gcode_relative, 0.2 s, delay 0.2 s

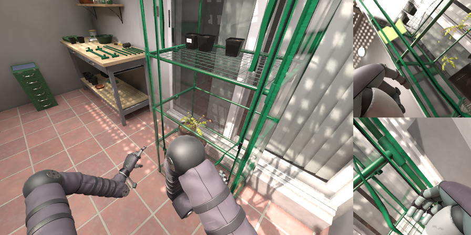R 526 -185 655, 94 -24 -24, -24 -97 0, 59, tips 15 5 139, 21 78 140, 4 79 140, -13 79 136, -28 82 121. L 703 228 546, 79 -36 -50, -45 21 -87, 82, tips 15 25 137, 15 -109 140, 7 -35 79, -9 -33 70, -22 -32 63. Camera 60 3 1355, 80 1 -60, 1 -100 0

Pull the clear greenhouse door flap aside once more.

T1 G91 G1 X11.2 Y-1.1 Z4.5 A0.1 B-0.9 C2.4 S47.5
T1 M100 (index) 0.0 -2.4 0.0
T1 M100 (middle) 0.0 -2.5 0.0
T1 M100 (ring) 0.0 -2.4 0.0
T1 M100 (little) 0.0 -2.5 0.0
T2 G91 G1 X0.0 Y0.0 Z0.0 A0.0 B0.0 C0.0 S81.6
